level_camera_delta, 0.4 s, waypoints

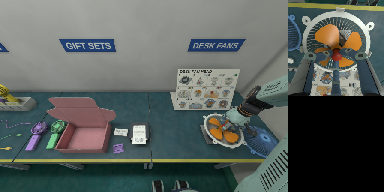R 467 562 276, 1 100 0, -89 1 47, 22, tips 0 -17 145, 18 9 146, -17 10 146. Base. Camera 708, 0 74 67, 100 0 0

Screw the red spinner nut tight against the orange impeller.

R499499498501596500501t500528482i460483469m538479468
